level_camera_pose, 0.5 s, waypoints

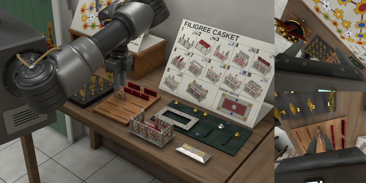R -63 710 1205, 0 100 0, 58 0 81, 24. L -221 501 1483, 0 100 0, 98 0 -20, 110. Base. Camera 788, 0 52 85, 100 -1 0
R484678551500600500558500581024 L445625621500600500598500480110 B500500500

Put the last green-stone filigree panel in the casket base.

R485683551500600500558500582024
